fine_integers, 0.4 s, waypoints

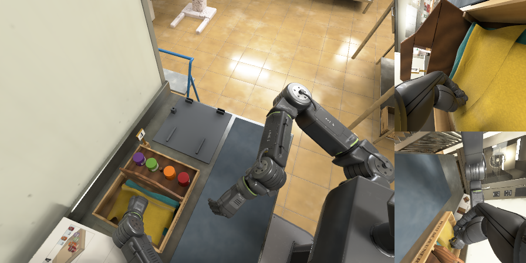R 429 99 193, 58 6 -81, -4 100 4, 0, tips 12 37 103, 18 44 105, 3 41 105, -10 42 103, -23 43 92. L 701 231 26, 45 16 -88, -16 98 9, 0, tips 11 -38 103, 19 -40 105, 3 -40 105, -10 -38 102, -23 -40 92. Base. Camera 391 239 857, 29 -44 -85, -86 -51 -3
42862,9871,19254,-311,25166,680,0,1222,3660,10337,1793,4416,10541,308,4121,10528,-1035,4189,10253,-2332,4331,9219,70144,23119,2638,-1778,26468,1784,0,1135,-3818,10317,1875,-4039,10499,300,-4004,10522,-1047,-3841,10245,-2271,-3967,9212,0,0,0

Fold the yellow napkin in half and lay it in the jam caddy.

42858,9866,19258,-310,25166,683,13,1310,3977,10258,1757,4206,10452,337,3991,10434,-1035,4195,10252,-2326,4287,9219,70198,23622,2627,-1738,26466,1938,32,1462,-5199,9708,1691,-3108,10150,395,-3560,10275,-1046,-3835,10245,-2262,-3963,9211,6,-10,-1
